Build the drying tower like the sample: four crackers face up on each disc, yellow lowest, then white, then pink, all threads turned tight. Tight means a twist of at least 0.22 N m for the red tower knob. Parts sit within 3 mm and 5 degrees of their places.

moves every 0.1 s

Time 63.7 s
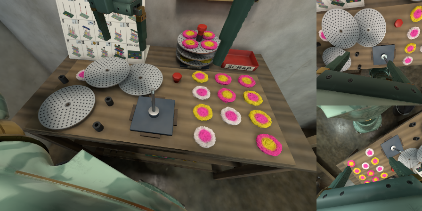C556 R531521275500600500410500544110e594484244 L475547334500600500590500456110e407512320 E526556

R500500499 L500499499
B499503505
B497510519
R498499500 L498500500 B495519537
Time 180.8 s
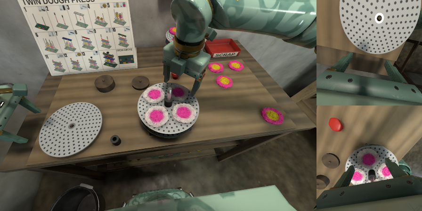C556 R516575319500600500579500439089e587526307 L396591291500600500513500401093e362535227 E493556

R500509501500500500497
R501519503
R501522503500500500497
R500518501
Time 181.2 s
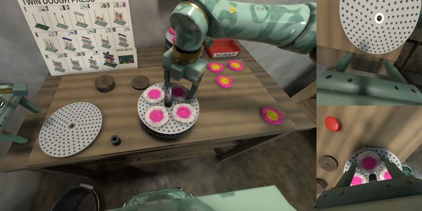C556 R517581320500600500579500439084e588529307 L396591291500600500513500401093e362535227 E493556

R500510500
hold
hold
R500499499500500500497
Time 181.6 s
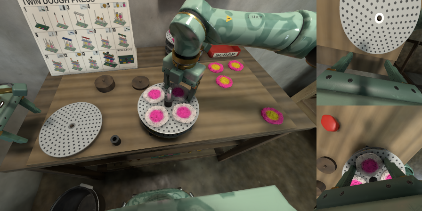C556 R517583320500600500579500439084e588531307 L396591291500600500513500401093e362535227 E493556

hold
R500499499500500500497
hold
R500500500500500500497
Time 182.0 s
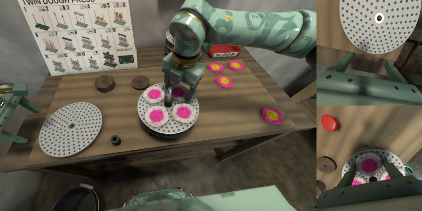C556 R517583320500600500579500439078e588531307 L396591291500600500513500401093e362535227 E493556

hold
R500500500500500500497
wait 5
R501498499
R501496499
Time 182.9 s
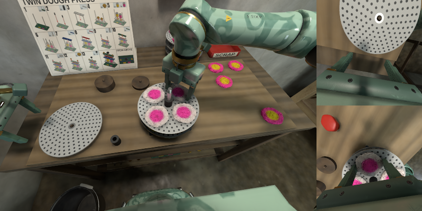C556 R517583320500600500579500439074e588531307 L396591291500600500513500401093e362535227 E493556

hold
hold
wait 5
R500500499
R499501499
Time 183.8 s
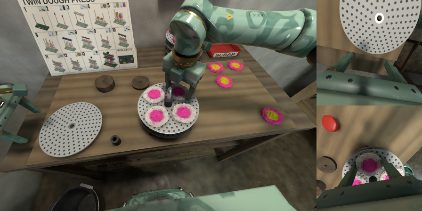C556 R517583320500600500579500439074e588531307 L396591291500600500513500401093e362535227 E493556

R499502500
hold
hold
R500500499500500500512
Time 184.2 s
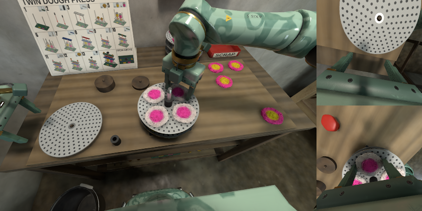C556 R516583320500600500579500439074e587531307 L396591291500600500513500401093e362535227 E493556

hold
hold
hold
R500498499
R500493499
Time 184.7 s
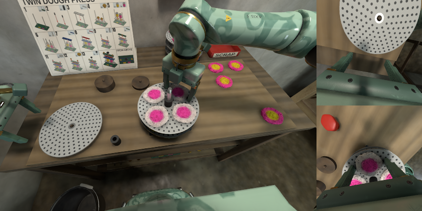C556 R516583320500600500579500439086e587531307 L396591291500600500513500401093e362535227 E493556

R499487499500501500500
R494481497500504500500
R487478493499507501500
R475481486498511502500
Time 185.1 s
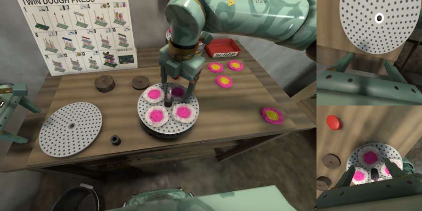C556 R514576319499600500576500435086e585527308 L396591291500600500513500401093e362535227 E493556

R465487479498516502500
R455495475497518503500
R447501474497520504503
R442509476497520505500e450524506
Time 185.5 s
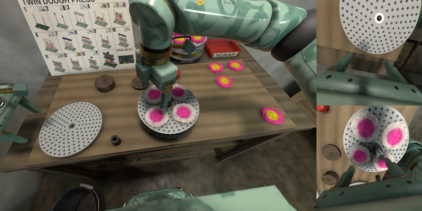C556 R493574308494600496554500416089e570530311 L396591291500600500513500401093e362535227 E493556

R439514479497520505500
R438519483498520505500
R438521486498519506500
R441523488499517506500
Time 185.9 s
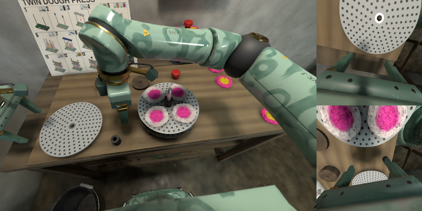C556 R467582302486599495529499404089e548541311 L396591291500600500513500401093e362535227 E493556

R447522491499515505503
R455519493500512504500
R466515495500509503500
R481509498501505502500
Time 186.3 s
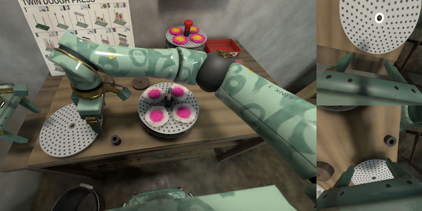C556 R450590299482598497513499401092e532547306 L396591291500600500513500401093e362535227 E493556

R493504500
hold
R501500500500500500500
hold
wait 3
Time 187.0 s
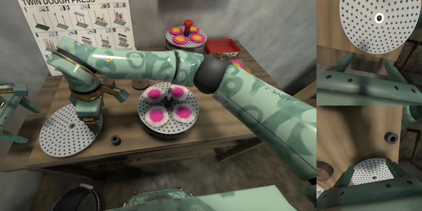C556 R450590299481598498513500401092e531548305 L396591291500600500513500401093e362535227 E493556

Re501490503
Re502482504
Re503482504
hold
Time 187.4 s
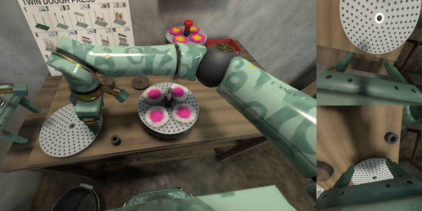C556 R450590299481598498513500401092e532543306 L396591291500600500513500401093e362535227 E493556

hold
hold
R500506499 L502505499
R499513499 L502512499
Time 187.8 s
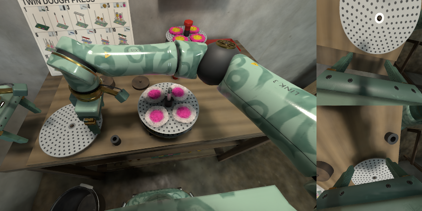C556 R450591299481598498513500401092e532543307 L397591291500600500513500401093e362536227 E493556

R499519499 L503519498
R498519499 L503520499500499500500
R499517498 L503517499
R499513498 L502512500
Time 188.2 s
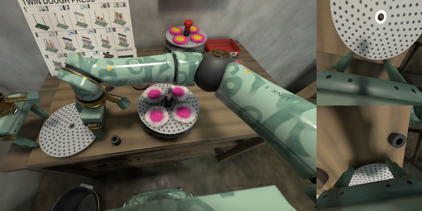C556 R449599299481598498513500401092e531547305 L398599290500600500514500401093e362537228 E493556

R498506499 L503506500
R496502499 L504503500
R495500499 L505500500
R495500499 L505500500
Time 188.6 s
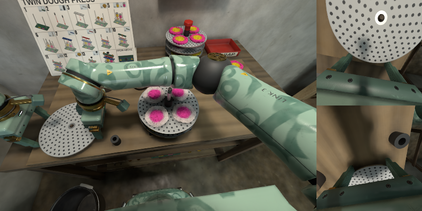C556 R448601298482598498513500401092e530548305 L398601290500600500514500401093e362538229 E493556

R494500499 L507500500
R493500499 L508500500
hold
hold
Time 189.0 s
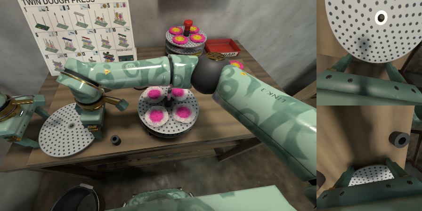C556 R448601299483599497513499401092e529548305 L398601290498600500514500401093e362538229 E493556

R493497499 L508497501
R493495499 L508494501
R494491498 L508491500
R495486498 L510488500
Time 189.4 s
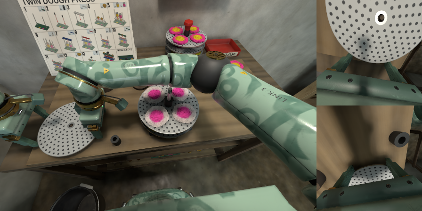C556 R448599298484599497513500401092e529547305 L398600290498600500514500401093e362538229 E493556

R501482499 L516484501
R509478501500500503500 L524479502
R518475502 L533475503
R525471503 L539472505
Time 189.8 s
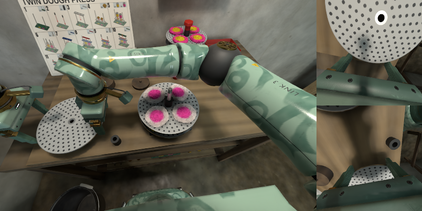C556 R454592299483599498513500401093e535542307 L404592291498600500514500401093e363537233 E493556

R530470504 L545471505
R534469504 L549469506
R538468505 L552468506
R540468505 L555469506
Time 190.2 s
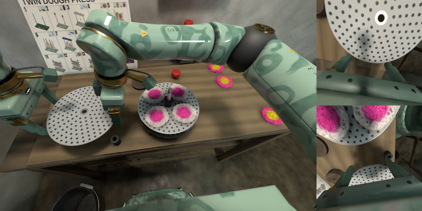C556 R470580302483599498513501401093e550536312 L420580294498600499514500401094e367533248 E493556

R541470505 L556470506
R542471505 L557472506
R543474505 L557474506
R544475506 L559475507
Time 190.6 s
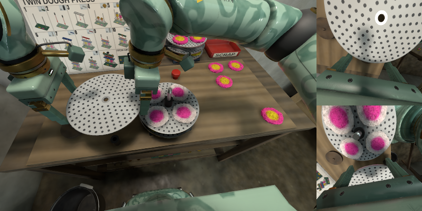C556 R490569305483599498513501401093e570530311 L440569297498600499514499401094e378525266 E493556

R545479506499500502500 L560478507
R545481506 L560482507
R545486506 L560486506
R543489506 L558489506
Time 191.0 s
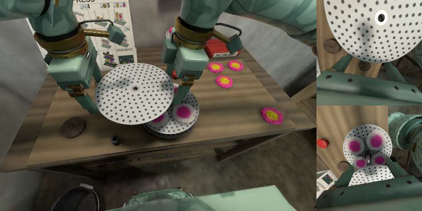C556 R511562308483599498513500401093e590526306 L461562300498600499514499401094e394516280 E493556

R539493505 L554493505
R535496505 L550496505
R527500504 L542499504
R519503502 L534502503
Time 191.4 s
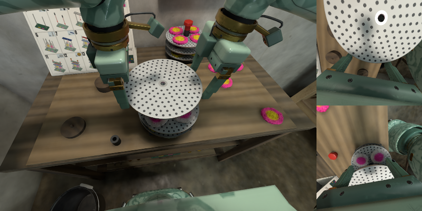C556 R528561311483599498514500401093e605526297 L478561303497600499514499401094e409512288 E493556

R507506500 L522505501
R498508499 L513507499
L508504499
R493501498 L508501499
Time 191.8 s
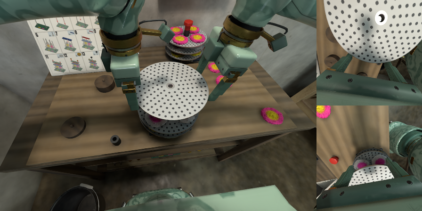C556 R532564311483599498514500401093e609528295 L482564303498600499514499401094e413514290 E493556

hold
hold
hold
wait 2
R493500499 L508499499
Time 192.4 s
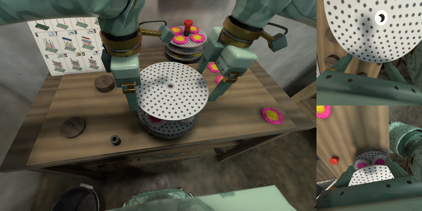C556 R532564311484599498514500401093e609528295 L482564303498600499514499401094e413514290 E493556

R493502500 L507501500
R493504501 L507502501
R493504500 L507503501
R493503499 L508503499
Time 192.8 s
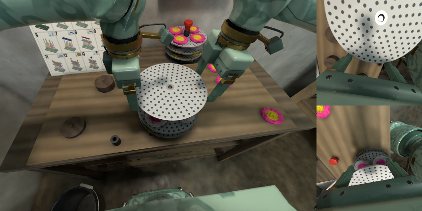C556 R532566312483599498514500401093e609529295 L482566304498600499514499401094e413515290 E493556

R493503498 L508503499
R493504498 L508502499
R493504498 L508503499
R493503498 L508503499
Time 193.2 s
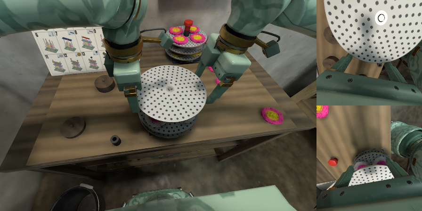C556 R532568312484599498514500401093e609530295 L482568304498600499514499401094e413517291 E493556

R493503498 L507503499
R493502498 L507501499
R493501498
L508498499
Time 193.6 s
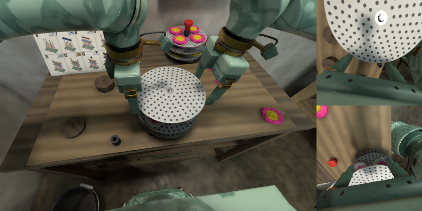C556 R532569312484599498513500401093e609531295 L482570304498600499514499401094e413518291 E493556

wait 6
L507498498
R492500498 L507500498
R492503499 L507502499
R493504499 L508503499
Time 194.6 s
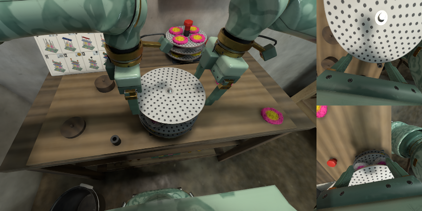C556 R532570312484599498514500401093e609531295 L482571304498600499514499401094e412519291 E493556

R493504499 L508503499
R493503498 L508502499
hold
hold
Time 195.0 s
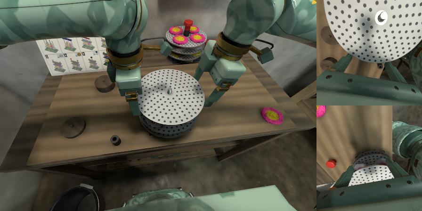C556 R532571312484599498514500401093e609532294 L482572304498600499514499401094e412520291 E493556

hold
R493508498 L508507498
R493517498 L508516499e501517503
R493517498 L508516499e501518503
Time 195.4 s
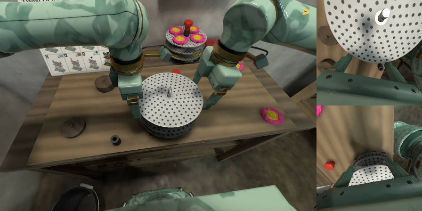C556 R532576312484599498514500401093e609534294 L482577304498600499514499401094e412523292 E493556

R493511499 L507510499e502513502
R493504498 L506504498
R495500498 L505500499
R498499499 L503498499
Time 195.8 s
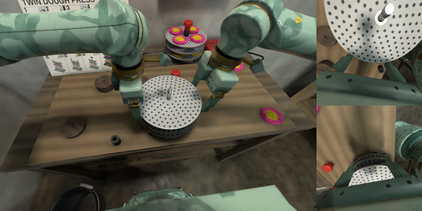C556 R532578312483599498514500401093e610536294 L482579304499600499514499401094e412526292 E493556

R501499500 L500498498
R504499500 L495499498
R507499500 L492499498
hold
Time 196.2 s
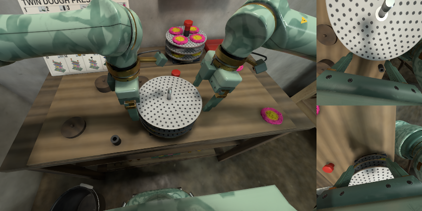C556 R534578312482598498513500401092e612536292 L480579303500600500514500401093e410526291 E493556

L498499499
hold
hold
R501489499 L500490499
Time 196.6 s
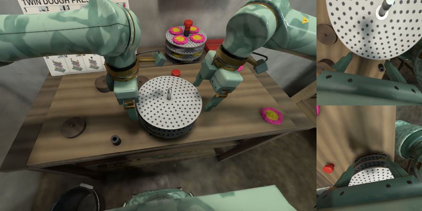C556 R534578312481598497513500401092e612536292 L480579303500600500514500401093e409526291 E493556

R502481501 L499482498
R508483507500497500500 L495485492
R516493515500493498500 L488498484
R525503524501490497500 L482511477
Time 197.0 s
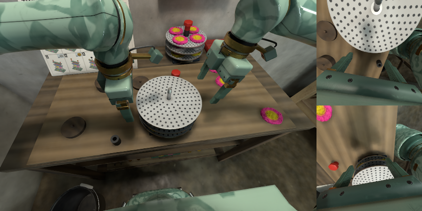C556 R539573316483598496520500402092e613533291 L477575299500600500514500401093e406523289 E493556

R532510531501488496500 L478519471500501500476
R537516535502487495500 L477524468
R540519538503486494497 L477526469500500501460e477521488
R542522540503485493500 L479525472499500501477
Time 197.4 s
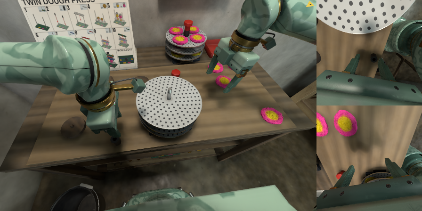C556 R554580331490599496538500408089e616532289 L467585286500600501513501401046e396529284 E493556

R541523540503485493500 L483521477
R539524538504486494500 L490512486
R535522534504487495500 L496504495500500500500
R530519529503489497500
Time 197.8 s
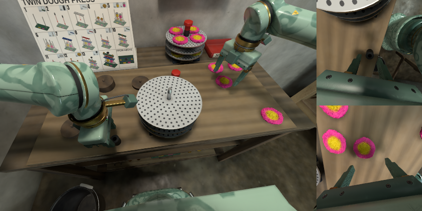C556 R570589346498600498556500417089e615533289 L464590281500600500513500401046e391534281 E493556

R523515523502491498500
R513508512502495498500
hold
R500500500
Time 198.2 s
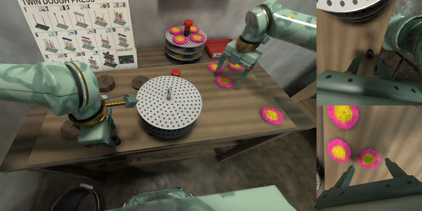C556 R575592351500600500561500421089e614534290 L464590282500600500513500401046e392534281 E493556

hold
hold
hold
L501510499500500500493
L502520499500500500491
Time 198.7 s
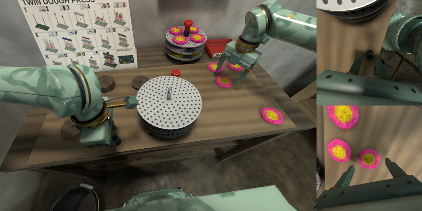C556 R575592351500600500561500421089e614534290 L464592281500600500513500401037e392535281 E493556

L501522499
L500519499
L500511499
hold
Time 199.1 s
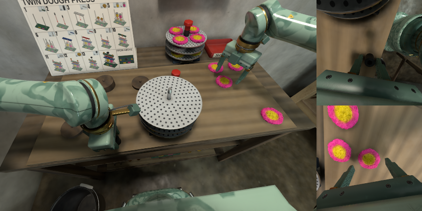C556 R575592351500600500561500421089e614534290 L464599281500600500513500401037e392541281 E493556

hold
L500499499500500500463
hold
hold
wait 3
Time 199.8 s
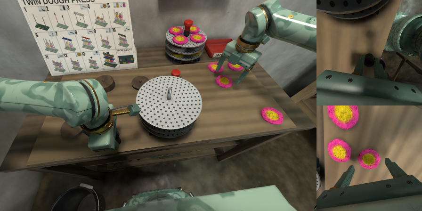C556 R575592351500600500561500421089e614534290 L464599281500600500513500401026e392541281 E493556

L500493500
L501485501
L508472505
L516462509
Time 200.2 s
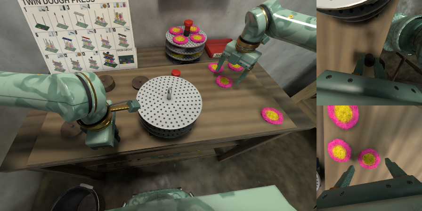C556 R575592351500600500561500421089e614534290 L465593282500600500513500401026e393536282 E493556

L524454514
L530452517e529464515
L536452521e536467515
L540455524
